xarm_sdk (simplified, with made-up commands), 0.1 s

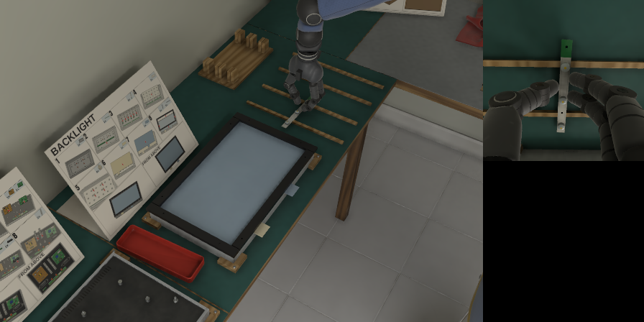R 846 -503 37, 0 -1 -100, -100 5 0, 13, tips 0 -18 176, 15 17 178, -15 17 178. Base. Camera 241 809 1304, 36 -57 -74, -84 -54 0
arm.set_servo_cartesian([846.2, -502.8, 36.8, -179.8, -0.7, -92.7])
arm.set_gripper_position(73)
arm.move_thumb(0.0, -18.5, 176.4)
arm.move_index(15.2, 17.0, 177.7)
arm.move_middle(-15.2, 17.0, 177.7)
base.move(0.0, 0.0, 0.0)

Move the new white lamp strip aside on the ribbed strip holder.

arm.set_servo_cartesian([845.4, -502.6, 29.8, -179.6, -0.6, -92.7])
arm.set_gripper_position(75)
arm.move_thumb(0.0, -18.9, 176.3)
arm.move_index(15.2, 17.4, 177.8)
arm.move_middle(-15.2, 17.4, 177.8)
base.move(0.0, 0.1, 0.0)
